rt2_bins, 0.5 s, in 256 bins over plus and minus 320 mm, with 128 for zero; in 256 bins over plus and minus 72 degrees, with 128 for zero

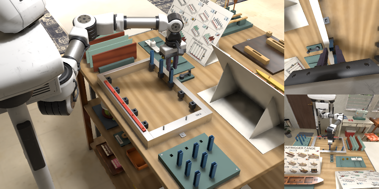R 799 142 132, 0 0 -100, -100 1 0, 24. Base. Camera 87 -824 992, 38 66 -65, 86 -50 0

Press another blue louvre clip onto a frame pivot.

0 121 96 148 128 128 128 191 128 128 128
